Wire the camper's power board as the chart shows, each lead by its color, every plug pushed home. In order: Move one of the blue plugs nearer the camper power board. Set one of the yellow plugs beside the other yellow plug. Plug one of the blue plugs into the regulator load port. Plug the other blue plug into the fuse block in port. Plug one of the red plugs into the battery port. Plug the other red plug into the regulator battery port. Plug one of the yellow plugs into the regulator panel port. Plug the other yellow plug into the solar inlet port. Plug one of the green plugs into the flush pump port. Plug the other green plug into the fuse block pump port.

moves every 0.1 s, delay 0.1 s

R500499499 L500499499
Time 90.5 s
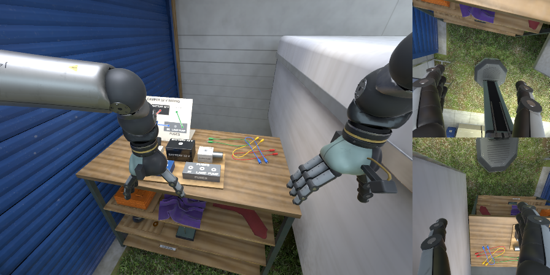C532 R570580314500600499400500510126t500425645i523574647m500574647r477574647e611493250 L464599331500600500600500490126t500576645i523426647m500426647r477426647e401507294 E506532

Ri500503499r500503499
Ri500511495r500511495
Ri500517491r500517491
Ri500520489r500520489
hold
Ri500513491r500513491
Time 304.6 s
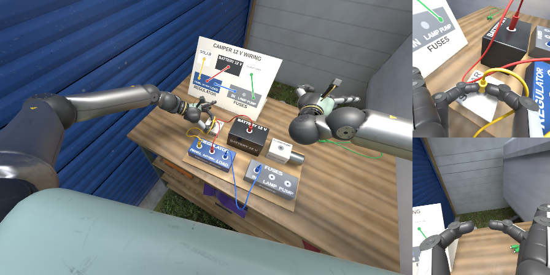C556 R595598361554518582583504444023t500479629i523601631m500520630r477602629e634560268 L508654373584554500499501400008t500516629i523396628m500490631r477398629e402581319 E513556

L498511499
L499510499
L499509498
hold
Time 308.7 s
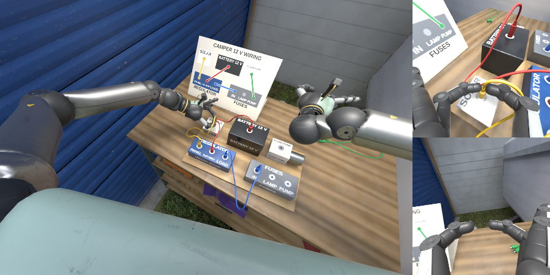C556 R595598361554518582583503444023t500479629i523601631m500520630r477602629e634560268 L510649373584554500499501400004t500516629i523397628m500493631r477397628e402578319 E513556

L499502499t500485491i500506505m500521484r500505504
L499503499t500484490i500506505m500522483r500506505
L498505499i500506505m500521484r500506505
L497507499i500506505r500506505
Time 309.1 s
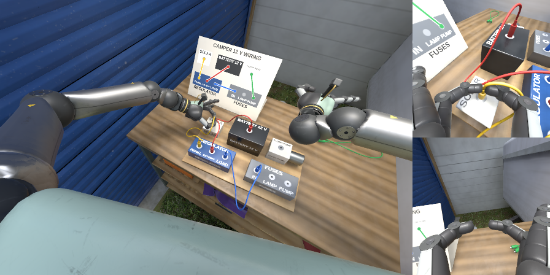C556 R595598361554518582583504444023t500479629i523601631m500520630r477602629e634560268 L511649373584554500499501400000t500514628i523402633m500496629r477402632e402578320 E513556

L497510499i500507505m500521485r500506505
L497512499i500507505r500507504
L496513499r500507504
L496512499i500505503r500507504
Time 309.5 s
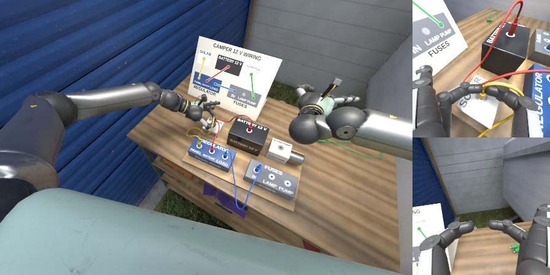C556 R595598361554518582583504444023t500479629i523601631m500520630r477602629e634560268 L511651374584554500499502400000t500513628i523410639m500496628r477409638e403579320 E513556

L496512498t500486492r500507504
hold
Li500503501m500520487r500506503
Li500503502r500506503
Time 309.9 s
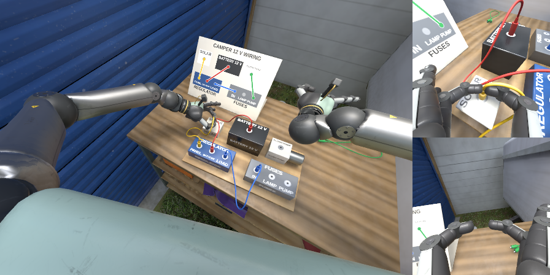C556 R595598361554518582583504444023t500479629i523601631m500520630r477602629e634560269 L511651374585553500499502400000t500513628i523414642m500496628r477417642e403580320 E513556

L496510498
L498505498500500501500t500491495i500496498m500512492r500497499
L499500499500500500500t500500499i500490493m500497499r500487493
L500499499t500507502i500483487m500486502r500482489
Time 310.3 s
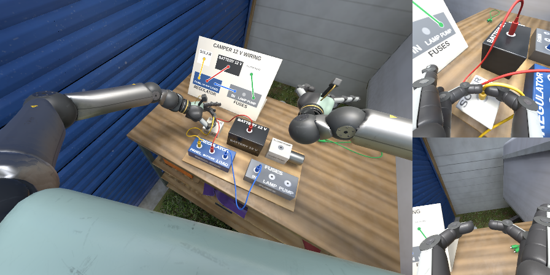C556 R595598361554518582583504444023t500479629i523601631m500520630r477602629e634560268 L511651374584554500499502400000t500513628i523415642m500496628r477419643e403579320 E513556

L500498499t500508502i500485489m500484502r500484489
Lt500509503i500489491m500485503r500488491
L498498498t500505501m500493502r500492494
L493497499t500502500m500498501
